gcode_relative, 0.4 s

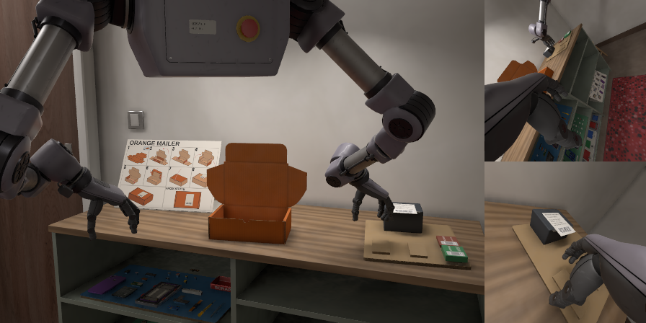R 220 -586 94, 16 -2 -99, -15 -99 0, 72, tips 15 3 125, 24 90 126, 5 91 125, -15 91 121, -37 90 109. L 209 176 152, 17 -8 -98, -1 100 -8, 80, tips 14 0 124, 25 -94 126, 5 -94 125, -15 -94 122, -37 -91 108. Base. Camera -904 304 498, 91 -38 -17, -39 -92 -1

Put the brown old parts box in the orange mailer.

T1 G91 G1 X-48.2 Y-77.4 Z-5.6 A0.4 B0.5 C-12.8 S72.2
